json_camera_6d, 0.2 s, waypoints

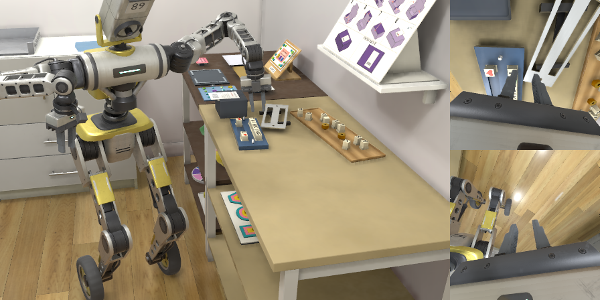R -480 -12 1575, -12 86 50, -49 38 -78, 30. L 125 -159 1952, 11 91 40, 99 -8 -9, 30. Base. Camera 792, 1 -90 -44
{"right": {"position": [-0.480, -0.012, 1.575], "rotation": [0.861, 0.342, -0.378, -0.494, 0.381, -0.781], "gripper": 0.030}, "left": {"position": [0.125, -0.159, 1.952], "rotation": [0.052, -0.402, 0.914, 0.993, -0.076, -0.091], "gripper": 0.030}, "base": [0.000, 0.000, 0.000]}

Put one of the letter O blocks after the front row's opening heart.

{"right": {"position": [-0.480, -0.012, 1.575], "rotation": [0.861, 0.342, -0.377, -0.494, 0.381, -0.781], "gripper": 0.030}, "left": {"position": [0.159, -0.166, 1.960], "rotation": [0.146, -0.372, 0.917, 0.960, -0.171, -0.222], "gripper": 0.030}, "base": [0.000, 0.000, 0.000]}
